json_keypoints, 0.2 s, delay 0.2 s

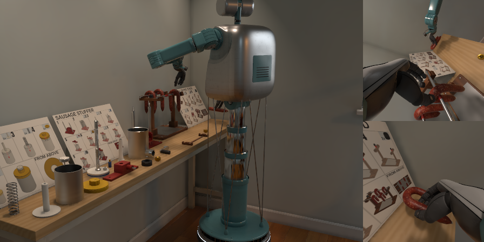R 482 -343 911, 41 28 -87, 43 -90 -9, 19, tips 15 29 124, 21 63 126, 4 64 125. L 429 98 1138, 33 8 -94, -35 94 -4, 50, tips 15 -14 124, 21 -79 125, 5 -79 126. Base. Camera -1378 1735 1376, 72 -67 -20, -68 -73 0
{"right": {"points": [433.1, -377.1, 1015.5, 473.7, -325.4, 913.3, 490.5, -360.6, 909.7], "thumb": [15.3, 29.3, 123.9], "index": [21.3, 63.2, 126.2], "middle": [3.8, 63.7, 125.5]}, "left": {"points": [390.3, 88.0, 1250.5, 417.4, 130.3, 1136.1, 441.6, 65.0, 1138.9], "thumb": [15.3, -14.5, 124.4], "index": [21.4, -78.8, 125.1], "middle": [4.7, -79.4, 125.6]}, "base": [0.0, 0.0, 0.000]}

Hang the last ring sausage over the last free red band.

{"right": {"points": [409.0, -327.7, 1045.1, 453.7, -255.0, 959.9, 468.5, -273.9, 955.0], "thumb": [17.0, 45.8, 118.7], "index": [20.4, 49.3, 121.7], "middle": [4.1, 58.1, 123.3]}, "left": {"points": [370.6, 85.7, 1291.4, 397.8, 116.4, 1173.3, 415.8, 49.3, 1180.6], "thumb": [15.3, -14.2, 124.4], "index": [21.4, -79.0, 125.1], "middle": [4.7, -79.4, 125.5]}}
